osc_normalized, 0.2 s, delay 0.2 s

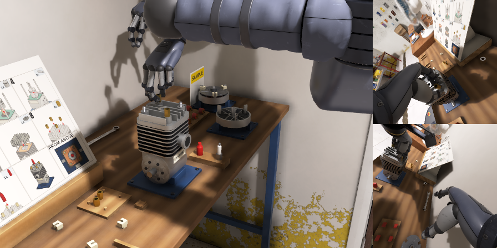R 600 -327 1092, 0 0 -100, 48 88 0, 96, tips 15 -12 123, 24 104 125, 7 106 125, -10 40 66, -21 39 59. L 492 -66 1019, 0 0 -100, -31 -95 0, 19, tips 15 -30 125, 24 -64 126, 7 -64 125, -10 -40 66, -22 -39 59. Base. Camera 176 841 1380, 24 -88 -42, -97 -25 -1

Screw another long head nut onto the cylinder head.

[0.000, 0.000, 0.000, 0.000, 0.000, 0.000, -1.00, 0.000, 0.000, 0.000, 0.000, 0.000, 0.000, 0.000, 0.000, 0.000, 0.000, 0.000, 0.000, 0.000, 0.000, 0.000, 0.000, 0.000, 0.000, 0.000, 0.000, 0.000, 0.89, 0.000, 0.000, 0.000, 0.001, 0.023, -0.005, 0.000, 0.014, 0.001, 0.000, 0.000, 0.000, 0.000, 0.000, 0.000, 0.000, 0.000, 0.000]
